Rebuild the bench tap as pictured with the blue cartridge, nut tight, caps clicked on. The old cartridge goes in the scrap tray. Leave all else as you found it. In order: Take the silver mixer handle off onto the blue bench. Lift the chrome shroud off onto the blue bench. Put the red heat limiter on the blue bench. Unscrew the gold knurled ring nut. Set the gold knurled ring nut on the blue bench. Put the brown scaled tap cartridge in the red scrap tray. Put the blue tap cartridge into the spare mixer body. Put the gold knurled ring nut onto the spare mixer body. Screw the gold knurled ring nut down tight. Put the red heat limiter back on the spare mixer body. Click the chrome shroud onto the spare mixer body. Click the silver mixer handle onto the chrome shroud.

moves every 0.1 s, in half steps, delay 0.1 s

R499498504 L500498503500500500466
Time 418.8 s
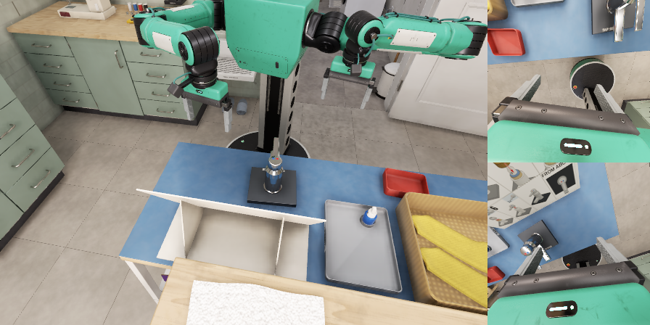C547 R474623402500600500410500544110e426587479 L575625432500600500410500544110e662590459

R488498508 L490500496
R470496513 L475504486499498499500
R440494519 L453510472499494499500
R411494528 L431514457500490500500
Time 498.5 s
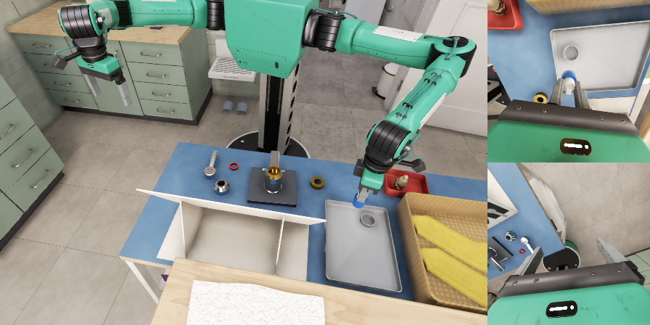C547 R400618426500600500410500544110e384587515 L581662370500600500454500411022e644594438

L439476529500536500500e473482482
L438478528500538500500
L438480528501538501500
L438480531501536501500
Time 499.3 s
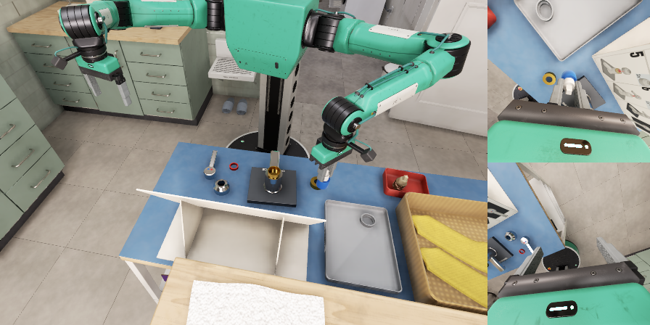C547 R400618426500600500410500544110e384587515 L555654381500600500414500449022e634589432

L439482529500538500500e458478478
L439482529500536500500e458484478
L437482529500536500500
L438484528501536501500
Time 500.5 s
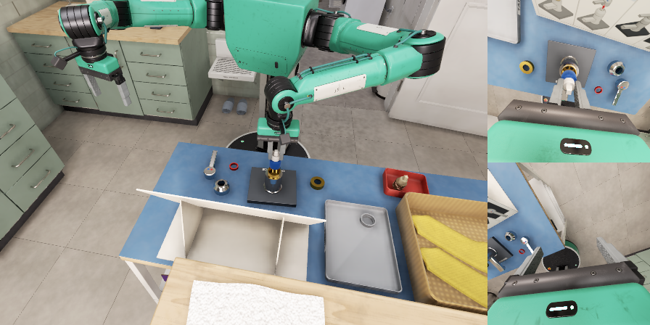C547 R400618426500600500410500544110e384587515 L522651397500600500401500512022e611583422

L500502503
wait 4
L501498501
hold
hold
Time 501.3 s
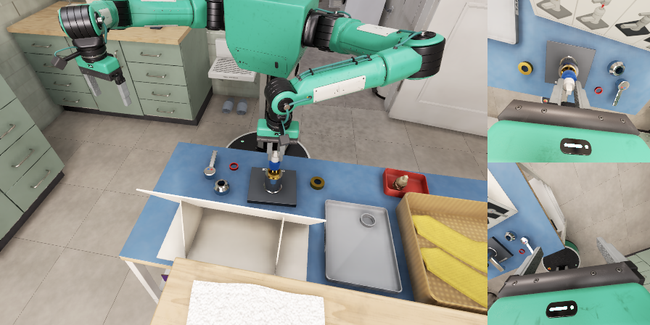C547 R400618426500600500410500544110e384587515 L522651397500600500401500512022e611583422

L500498500
hold
L500502503
L502516504
L503532503
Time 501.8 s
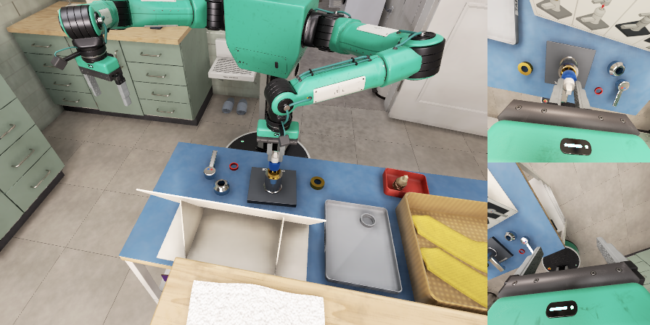C547 R400618426500600500410500544110e384587515 L522652396500600500401500512022e611584421

L501542501
L501540501
L500532503500500500500
L500520503
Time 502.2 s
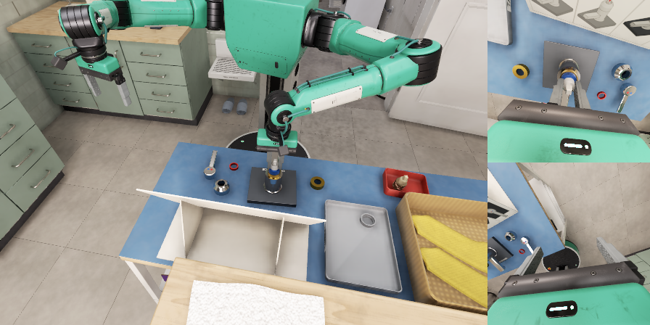C547 R400618426500600500410500544110e384587515 L522661396500600500401500512022e611587421

L500510503e491498498
Le491498498
hold
hold
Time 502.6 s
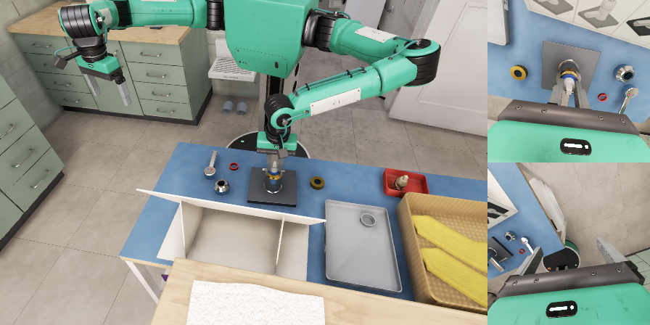C547 R400618426500600500410500544110e384587515 L522663396500600499401500512022e610588420

L501500501500500500516
hold
hold
hold
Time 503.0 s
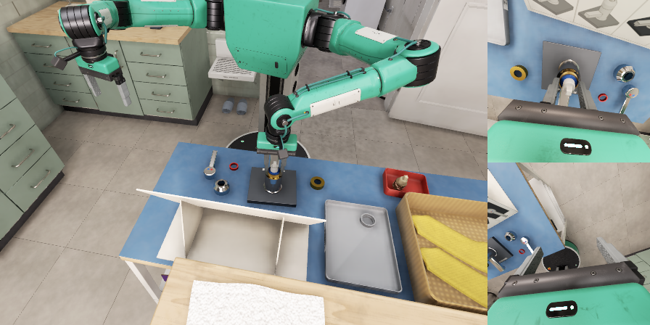C547 R400618426500600500410500544110e384587515 L522663396500600500401500512038e610588420

hold
L500498503
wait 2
L500478503500498500526
L501454501500496500500
L504432501500488500500
L516424503500478500500e509468511
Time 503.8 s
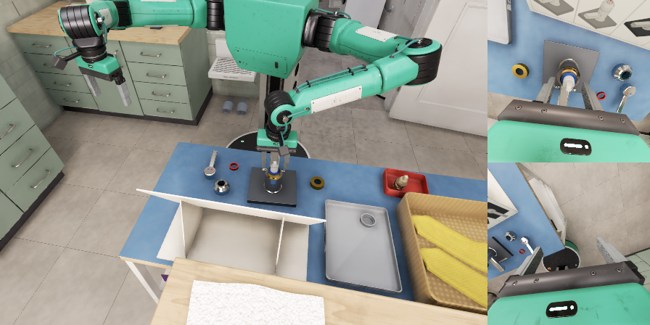C547 R400618426500600500410500544110e384587515 L522659396500600500401500511064e611587421

L543444509500470500500
L573476514500468500500
L593512516500464500500
L599534515500462500500
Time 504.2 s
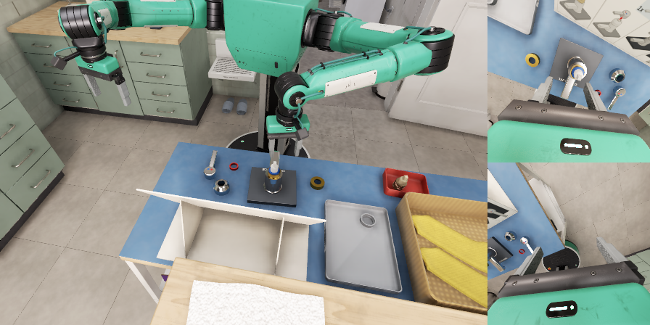C547 R400618426500600500410500544110e384587515 L531648398500600500400500491064e620583425

L593556516501462499500e573532535
L585570516501462499500e563532534
L573580514500462500500e553536531
L563582510500464500500e540534525
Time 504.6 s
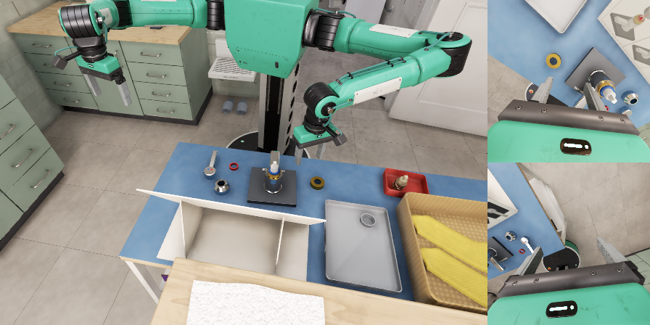C547 R400618426500600500410500544110e384587515 L550659400500600500407500463064e636589433

L546572509500472500500
L527556508500482500500
L512536505
L503518503499498499500
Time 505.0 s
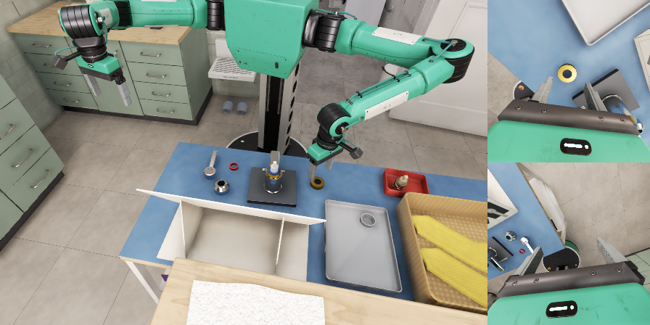C547 R400618426500600500410500544110e384587515 L561675402500600500417500444064e643596438

L500508503
L500504503
hold
hold
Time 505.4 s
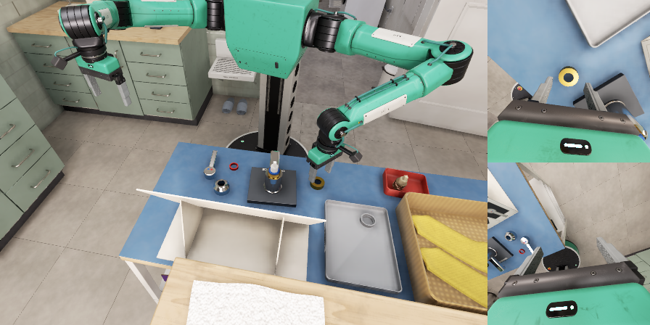C547 R400618426500600500410500544110e384587515 L561678402500600500417500444064e643597437

hold
L499512504
L499530504
L499542504
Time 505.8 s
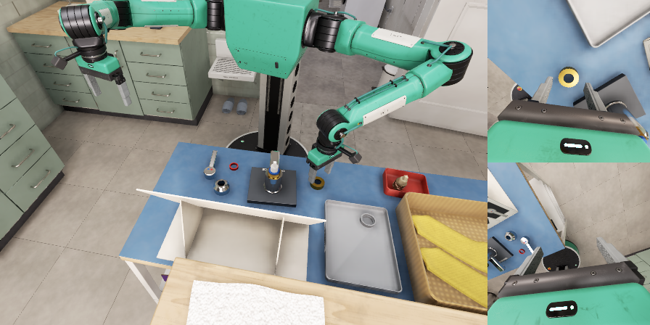C547 R400618426500600500410500544110e384587515 L561680402500600500417500444064e643597437

L500542503
L500532503
L500518503
L500506503
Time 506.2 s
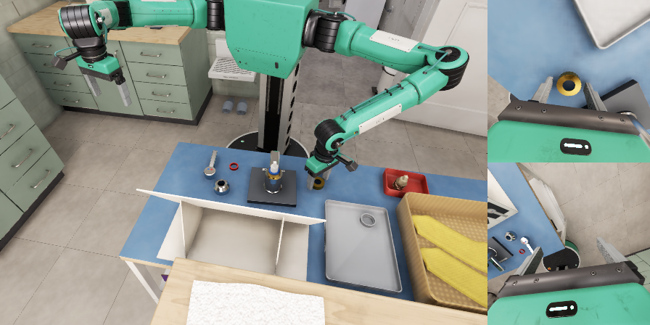C547 R400618426500600500410500544110e384587515 L561688402500600500417500444064e642600436

hold
L499498501
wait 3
L500498503500500500469
hold
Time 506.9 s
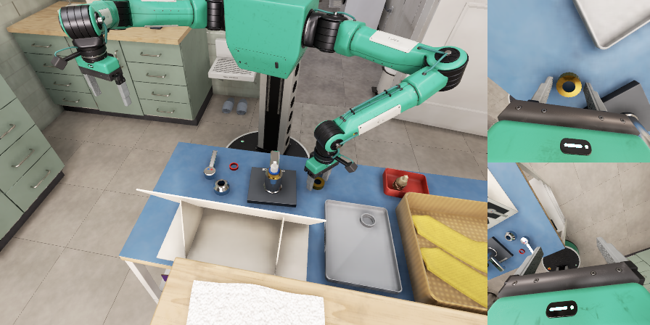C547 R400618426500600500410500544110e384587515 L561689402500600500417500444064e641600435

hold
hold
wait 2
L499482501
L499460501500496500500e503484503
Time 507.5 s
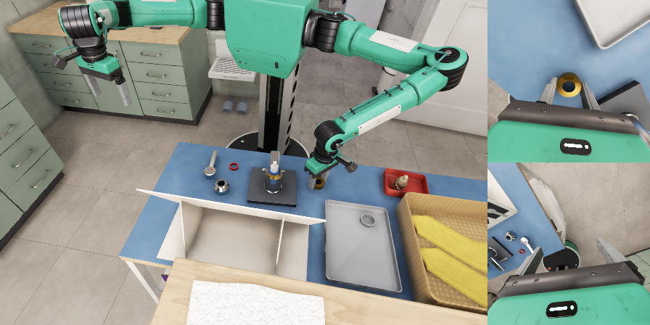C547 R400618426500600500410500544110e384587515 L561689402500600500417500444047e641600436

L492432501500486500500e504476504
L483410498500476500500e497472500
L469400496500468500500e485466492
L454402494500464500500
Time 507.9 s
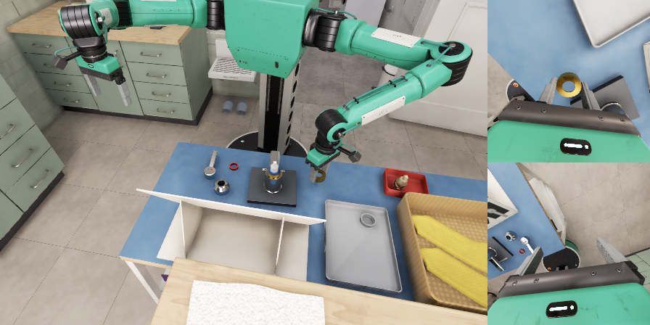C547 R400618426500600500410500544110e384586515 L560676402500600500423500436047e642596437

L443406492500462500500
L436410491500462500500
L426420490500462500500e434456466
L414434488500462500500e421454462
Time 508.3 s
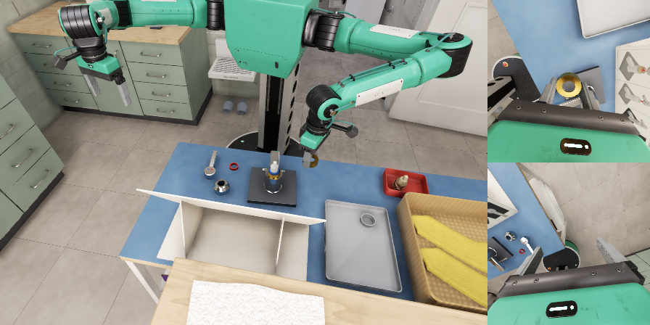C547 R400618426500600500410500544110e384587515 L548656400500600500444500417047e635588432

L407456487497462500500e410464460
L406478486497464500500e408478462
L426502490499474501500e425490471
L449516495499486501500
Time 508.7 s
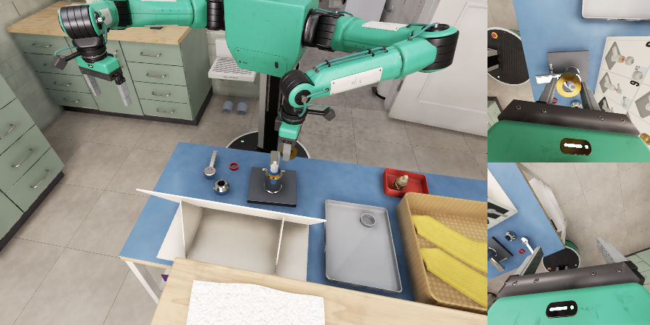C547 R400618426500600500410500544110e384587515 L529647397500600500469500405047e617580425

L477518499499494501500
L494514500
L500508503
L500504503
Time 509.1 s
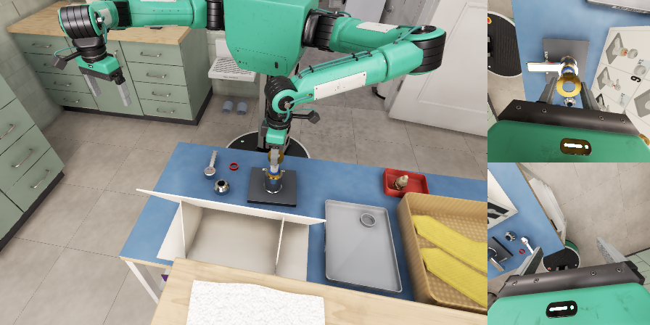C547 R400618426500600500410500544110e384587515 L522650396500600500476500403047e611581422

hold
hold
hold
L501512501
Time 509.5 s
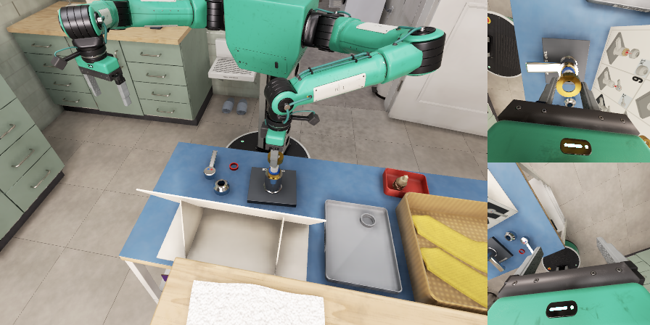C547 R400618426500600500410500544110e384587515 L522651396500600500475500403047e611581422

L500528503
L500540503
L500544503
L500538503
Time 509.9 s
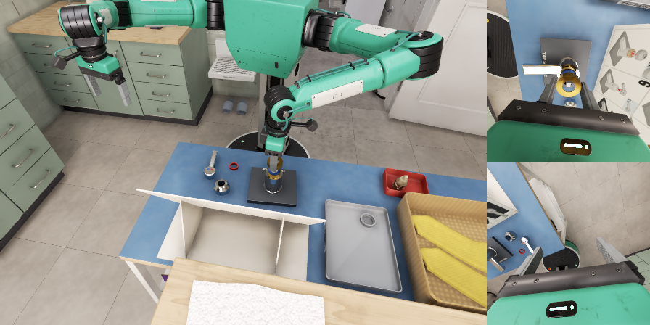C547 R400618426500600500410500544110e384587515 L522658396500600500475500403047e610583421

L500532503
L501522501e493506496
L501516501
L500506503
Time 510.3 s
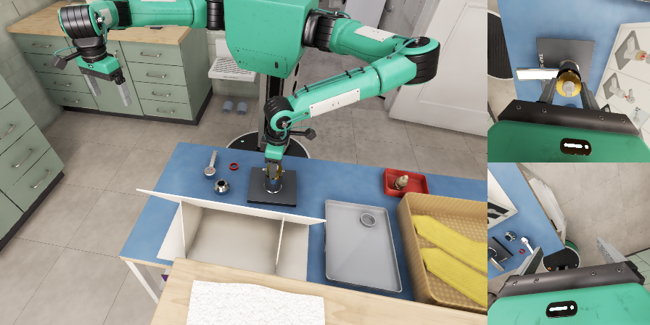C547 R400618426500600500410500544110e384587515 L522664396500600500475500403047e609586420

hold
hold
L501500501500516500500
L501500501500536500500
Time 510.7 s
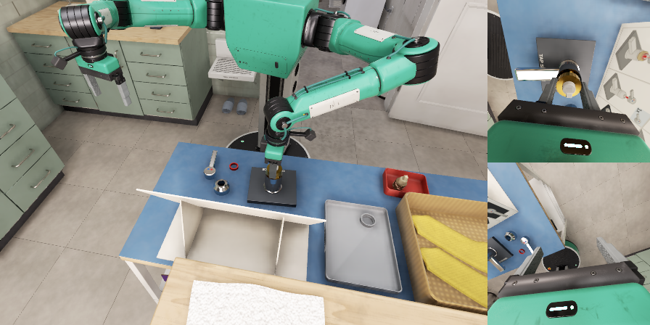C547 R400618426500600500410500544110e384587515 L522665396500600500474500403047e609586420

L501500501500566500500
L501500501500590500500e497508497
L501500501500604500500
L501500501501608499500
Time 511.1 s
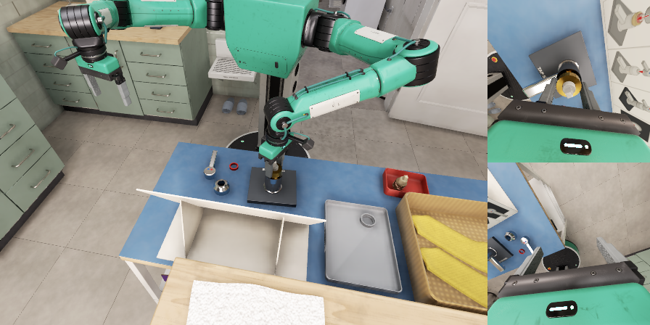C547 R400618426500600500410500544110e384587515 L522665397500600500429500430047e610588420

L501500501501606499500e493510496
L501500501501606499500
L501500501501606499500e494506498
L501500501500606497500
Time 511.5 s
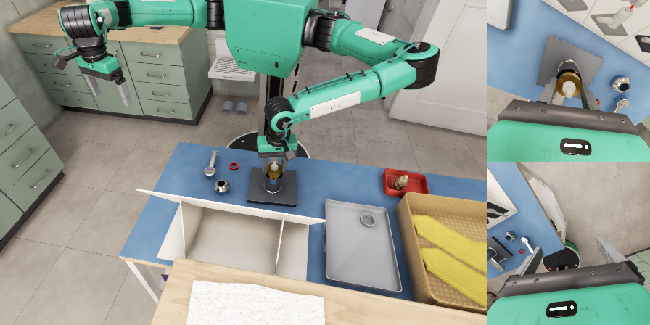C547 R400618426500600500410500544110e384587515 L522665397499600500400499502047e610590420

L501500501500606497500
L501500501500606497500e493506496
L501500501500608497500
L501500501500608497500e494502498
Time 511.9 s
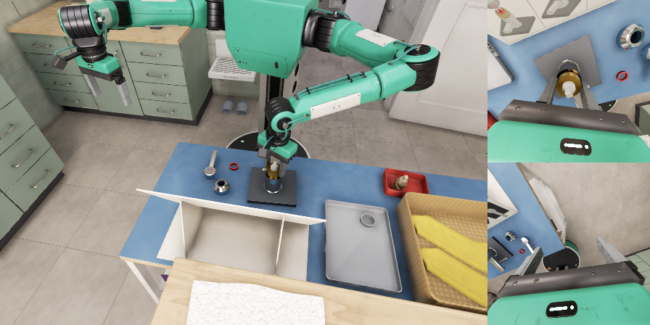C547 R400618426500600500410500544110e384587515 L522665397499600500431499572047e611591420

L501500501499606499500
L500500503499606499500
L500500503499606499500e494504498
L500500503499608499500
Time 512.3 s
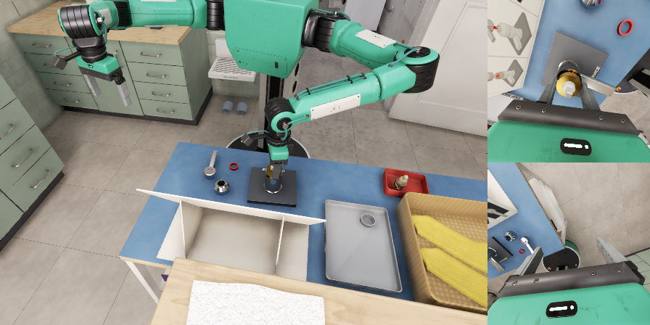C547 R400618426500600500410500544110e384587515 L522665396499600500503500600047e611593420

L500500503499606499500
L500500503499606499500e494506498
L500500503500608500500
L500500503501608499500
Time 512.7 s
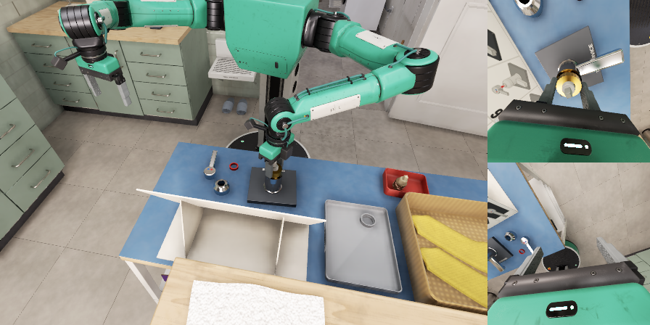C547 R400618426500600500410500544110e384587515 L522665396499600500573500568047e611593420

L500500503500606497500e493508496
L500500503501606499500
L500500503501606499500e494502498
L500500503500606497500
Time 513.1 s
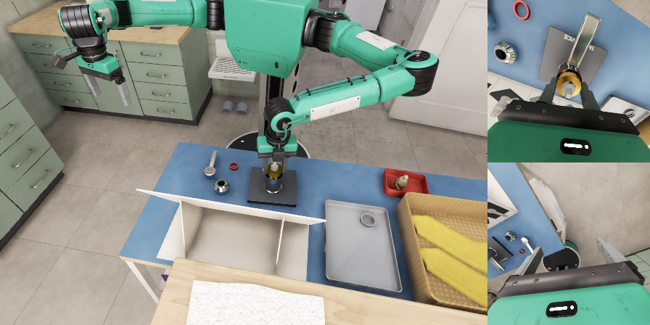C547 R400618426500600500410500544110e384586515 L522665396499600500600501496047e612595420

L500500503500608497500
L500500503500604497500e494504498
L500500503500592497500
L500500503500572497500
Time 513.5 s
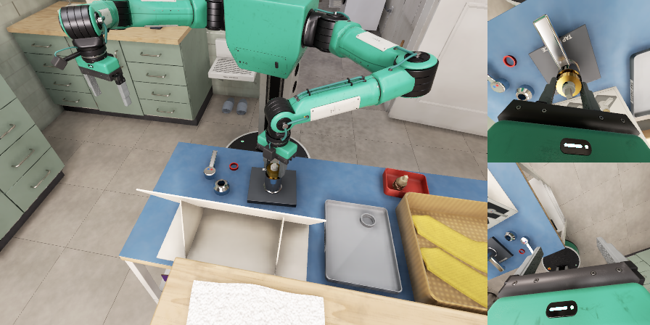C547 R400618426500600500410500544110e384587515 L522665396499600500569501428047e612596420

L500500503499542499500
hold
hold
hold
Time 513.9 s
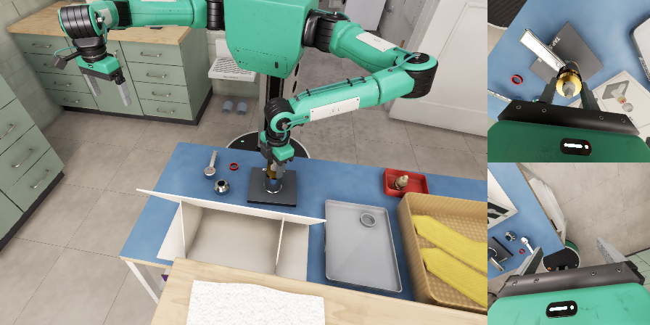C547 R400618426500600500410500544110e384587515 L522665396500600500548501412047e611596420

L501500501499500499515
hold
hold
L499498501
L499496501500490500500
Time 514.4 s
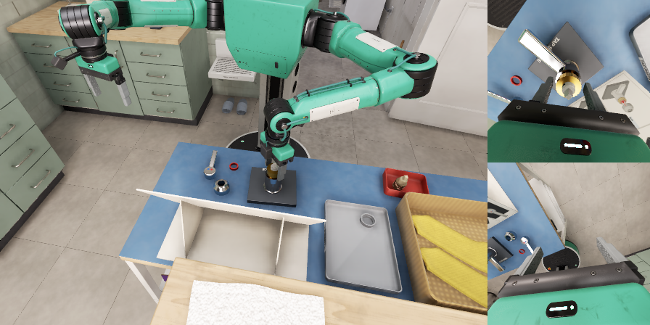C547 R400618426500600500410500544110e384587515 L522666396500600500547500412062e611596420

L500498503500476500500e496494499
L500498503499450501500
L500496503499420501500
L501498501500400500500e496496499
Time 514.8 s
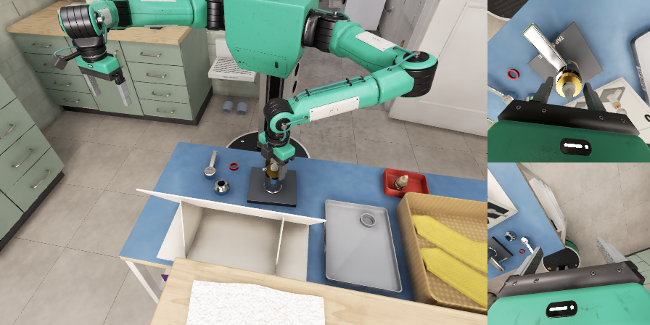C547 R400618426500600500410500544110e384586515 L522666396500600500564500423062e611595420

L501498501500394500500
L500498503500394500500
L500498503500392500500e496496499
L501498501497392500500
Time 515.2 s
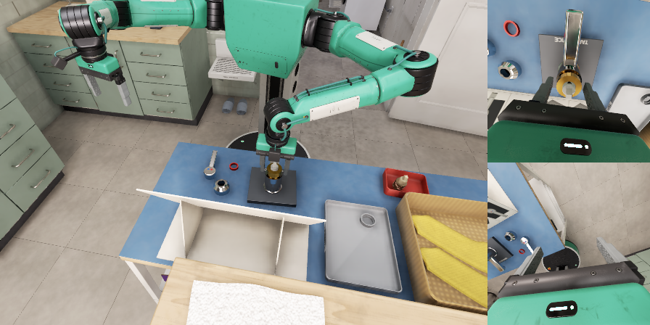C547 R400618426500600500410500544110e384587515 L522665396500600500599500488062e611595420

L501498501497392500500
L500498503500392500500e491496498
L500498503500394500500
L500496500499394501500e493490499
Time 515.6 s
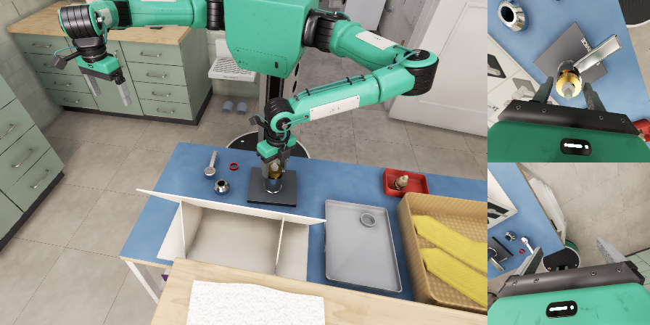C547 R400618426500600500410500544110e384587515 L522666396500600500577500563062e611594420

L501498501499392501500
L500498503500392500500
L500498503500392500500e491498498
L501498501500392500500
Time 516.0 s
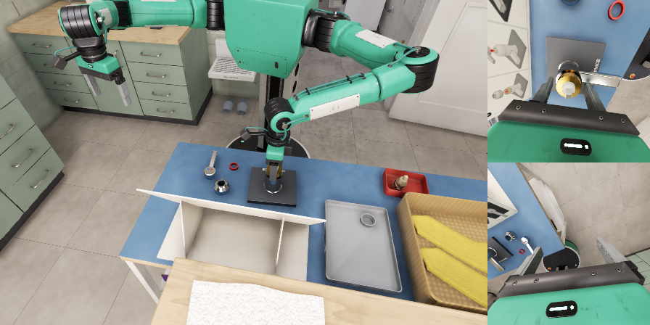C547 R400618426500600500410500544110e384587515 L522665396500600500509500600062e611593420

L501496501499394501500e493492499
L501498501499394501500
L500498503500392500500
L500498503500392500500e491496498
